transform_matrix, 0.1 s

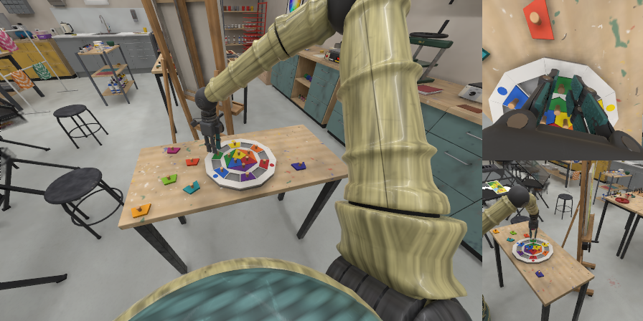R 739 -125 871, -1 0 -100, 74 -67 0, 25. Base. Head -21 43. Camera 128 -30 1349, 68 -26 -68, -36 -93 0
matrix: 0.674 0.739 -0.008 0.739 0.739 -0.674 -0.003 -0.125 -0.008 -0.004 -1.000 0.871; gripper: 0.025
base: 0.000 0.000 0.000
head: -0.366 0.751

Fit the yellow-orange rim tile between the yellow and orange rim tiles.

matrix: 0.614 0.789 -0.011 0.730 0.789 -0.614 -0.012 -0.108 -0.016 -0.002 -1.000 0.884; gripper: 0.036
head: -0.365 0.751
